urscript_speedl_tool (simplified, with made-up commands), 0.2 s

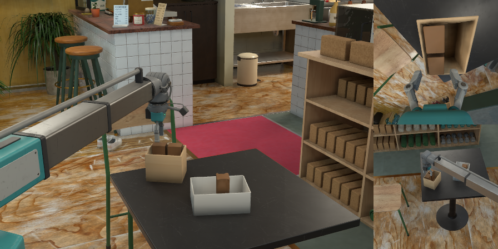R -102 576 1533, 1 100 0, -16 0 -99, 54. Camera 712, 0 33 94, 100 1 0

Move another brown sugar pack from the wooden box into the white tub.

speedl(in_tool([0.000, 0.000, 0.075, 0.00, 0.00, 0.00]), a=5)
rq_move(57)
